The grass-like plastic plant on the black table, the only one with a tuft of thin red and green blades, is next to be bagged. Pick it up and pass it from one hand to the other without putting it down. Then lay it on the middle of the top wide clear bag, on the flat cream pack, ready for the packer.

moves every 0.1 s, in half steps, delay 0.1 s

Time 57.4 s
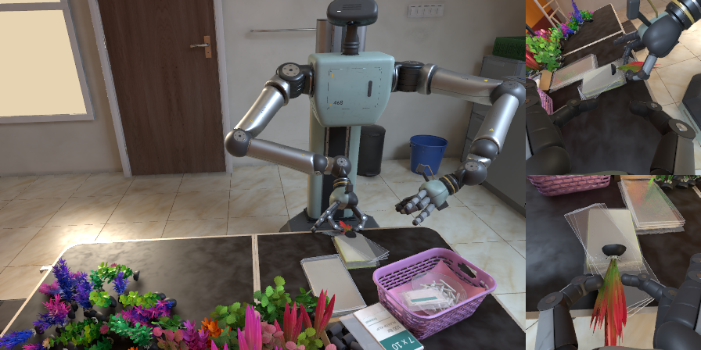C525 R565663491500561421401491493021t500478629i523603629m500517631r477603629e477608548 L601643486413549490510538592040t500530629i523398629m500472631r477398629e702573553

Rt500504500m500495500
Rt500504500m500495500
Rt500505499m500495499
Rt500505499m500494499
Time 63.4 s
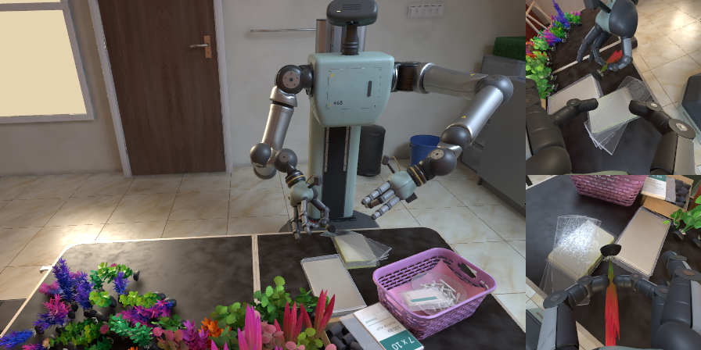C525 R540648476544566439429484432003t500486628i523577645m500507630r477578645e496643578 L572634480419558501526534591040t500530629i523398629m500472631r477398629e678565537

R452496486502466506500e420436463 L422478484500508494500
R457496486502468506500e431436463 L420482485500508494500
R462496488501472504500e447440466 L421488487500506496500
R467496491501476502500e459446470 L423492488501504497500
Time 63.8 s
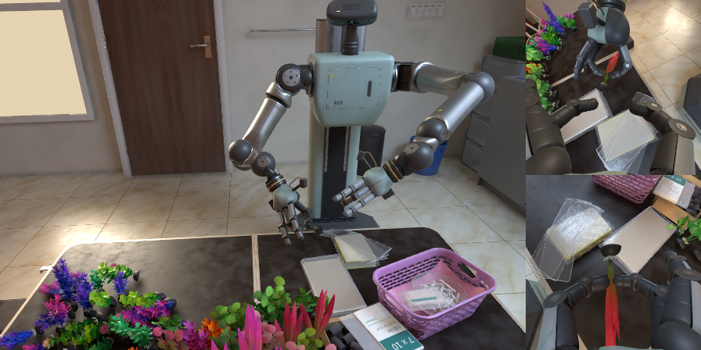C525 R529648472556570455452483414003t500486628i523577645m500507630r477578645e475626569 L552629475423563507534532589040t500530629i523398629m500472631r477398629e654561530

R474496493501478502500e469452473 L432498489499502498500
R483496495501486502500e482466479 L447502490
R493496498 L457502492
L473500495
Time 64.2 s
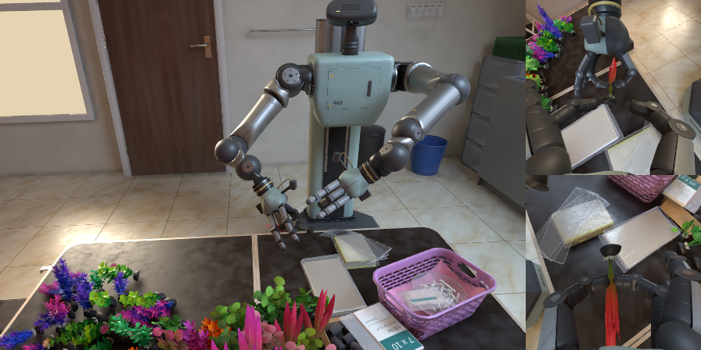C525 R524648470560571463464483408003t500486628i523577645m500507630r477578645e471619565 L539629473424564509536531588040t500530629i523398629m500472631r477398629e642562529

R503498501 L487500500
hold
hold
hold
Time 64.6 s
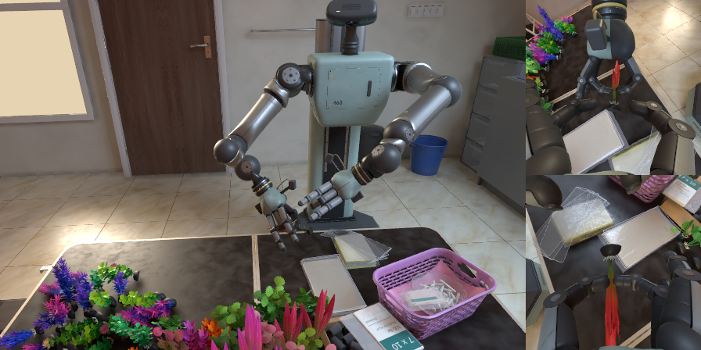C525 R524648470560571463464483408003t500486628i523577645m500507630r477578645e471619565 L535630472424564508536531588040t500530629i523398629m500472631r477398629e637563529

hold
hold
L503496503
R503496503
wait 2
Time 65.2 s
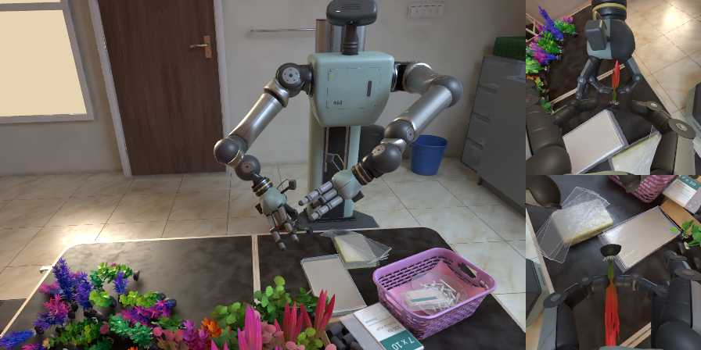C525 R524648470560571463464483408003t500486628i523577645m500507630r477578645e471619565 L535629472424564508536531588040t500530629i523398629m500472631r477398629e638563529

L503498501
L503500501
L498506505492500503500
L495514508482500504500
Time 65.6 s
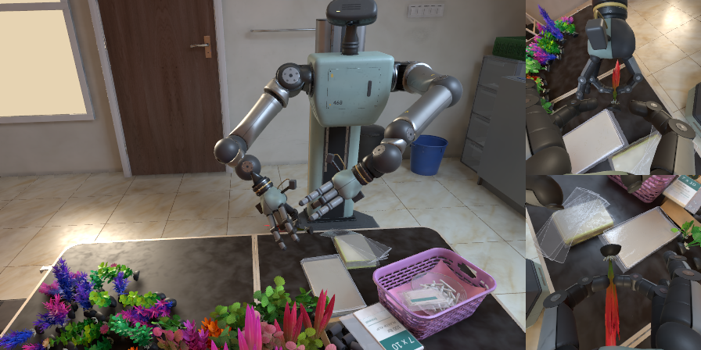C525 R524648470560571463464483408003t500486628i523577645m500507630r477578645e471619565 L535630472423564508535532588040t500530629i523398629m500472631r477398629e638564529

L493520509475500507500
L492522507472500510500
L490524508468500512500
L488526507468500512500
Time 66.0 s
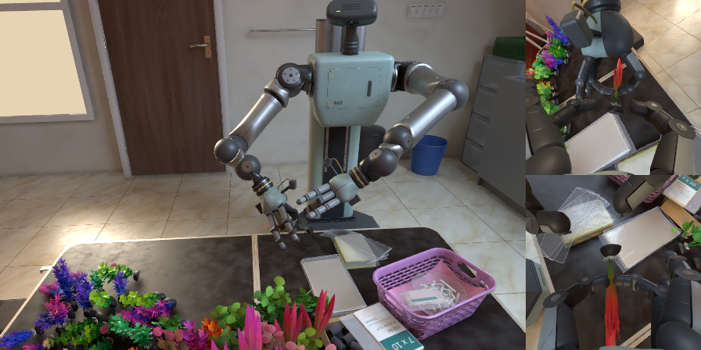C525 R524648470560571463464483408003t500486628i523577645m500507630r477578645e471619565 L533634473420561498534547581040t500530629i523398629m500472631r477398629e643567529

L486528503470500511500
L485528499474500510500
L485528493477502508500
L485528488481502507500e477530502
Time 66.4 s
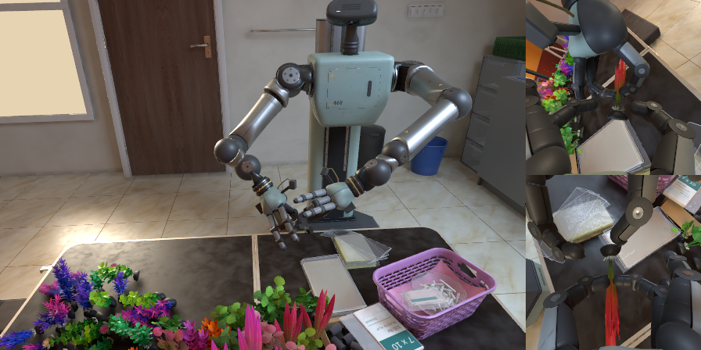C525 R524648470560571463464483408003t500486628i523577645m500507630r477578645e471619565 L530640473416552485530567568040t500530629i523398629m500472631r477398629e647574529

L486526486489500504500
L491518486494500502500
L495510493
hold
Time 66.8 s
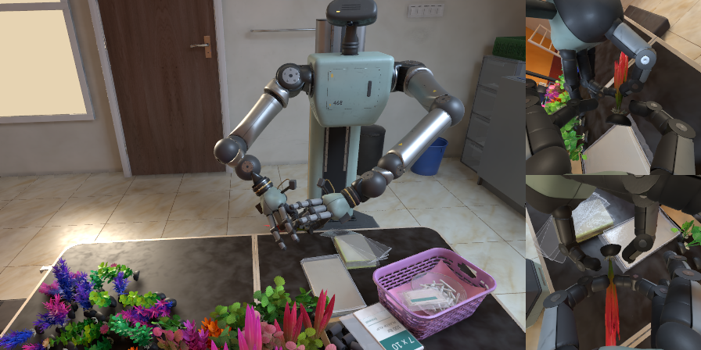C525 R524648470560571463464483408003t500486628i523577645m500507630r477578645e471619565 L527646470414548482528574561040t500530629i523398629m500472631r477398629e642579530

hold
hold
L500502500t500495500m500504500
L499508498t500493500m500505500
Lm500505500
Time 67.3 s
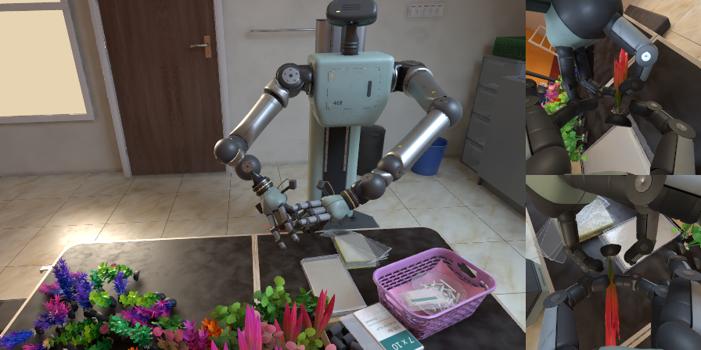C525 R524648470560571463464483408003t500486628i523577645m500507630r477578645e471619565 L527647469414548481528574561039t500529629i523398629m500473631r477398629e641580530

Lm500505500
Lm500505500
L501498502t500498500m500505500
Lt500497499m500505500
